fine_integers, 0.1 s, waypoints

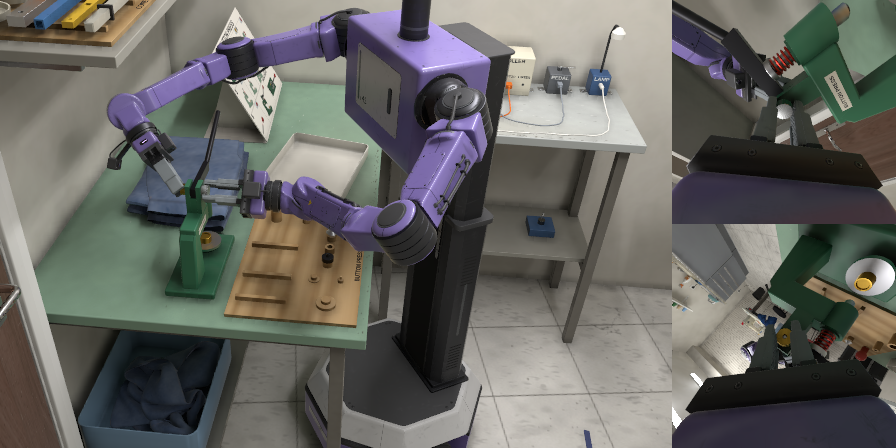R 578 -33 210, -30 78 -55, -35 -62 -70, 22. L 518 2 208, 87 -49 0, 36 64 -68, 22. Base. Camera 816 1255 1027, -35 -74 -58, -91 41 3
57818,-3303,21046,-21903,2373,5386,2153,51792,167,20812,-1905,16421,-9728,2206,0,0,0

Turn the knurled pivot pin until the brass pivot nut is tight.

57825,-3251,21131,-22827,3137,6171,6,51769,214,20816,-1917,16464,-9753,28,6,3,-2
